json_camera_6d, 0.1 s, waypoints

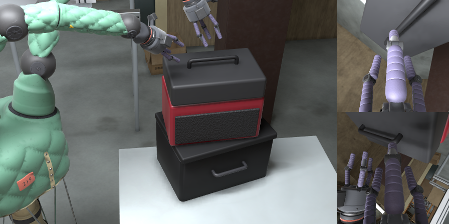R 24 -211 1552, 60 22 77, -60 76 25, 52. L 154 -266 1599, 46 78 43, -84 22 50, 52. Camera 2167, 0 -79 -62
{"right": {"position": [0.024, -0.211, 1.552], "rotation": [0.525, 0.611, -0.592, -0.599, 0.760, 0.253], "gripper": 0.052}, "left": {"position": [0.154, -0.266, 1.599], "rotation": [-0.292, 0.587, -0.755, -0.839, 0.221, 0.496], "gripper": 0.052}}

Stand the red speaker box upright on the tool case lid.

{"right": {"position": [0.001, -0.210, 1.535], "rotation": [0.527, 0.610, -0.592, -0.602, 0.759, 0.247], "gripper": 0.052}, "left": {"position": [0.133, -0.278, 1.589], "rotation": [-0.298, 0.587, -0.753, -0.839, 0.215, 0.500], "gripper": 0.052}}
